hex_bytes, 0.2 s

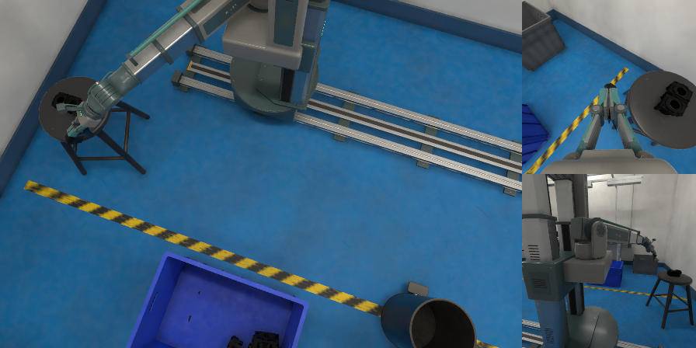R -656 1165 466, -74 60 -31, -39 0 92, 2. Base. Camera 1807, -1 97 26, 100 1 0

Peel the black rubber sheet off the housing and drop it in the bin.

800800800800800800FFF61282988E
